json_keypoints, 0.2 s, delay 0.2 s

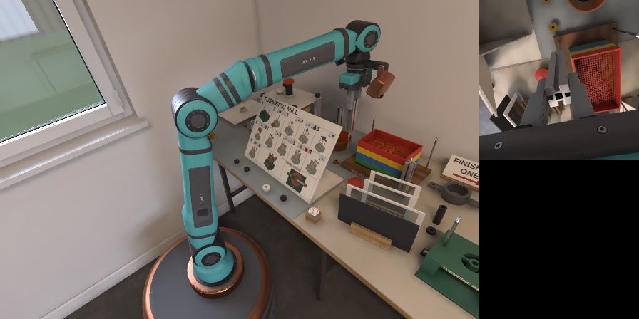R 691 -137 289, 0 0 -100, 100 9 0, 24. Base. Camera -32 -697 754, 33 73 -60, 85 -51 -15
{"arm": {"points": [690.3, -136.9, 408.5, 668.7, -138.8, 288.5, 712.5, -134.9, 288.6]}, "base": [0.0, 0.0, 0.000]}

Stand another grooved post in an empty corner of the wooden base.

{"arm": {"points": [690.1, -137.4, 400.9, 671.7, -139.0, 280.8, 709.4, -135.7, 280.9]}, "base": [-0.1, -0.2, 0.000]}
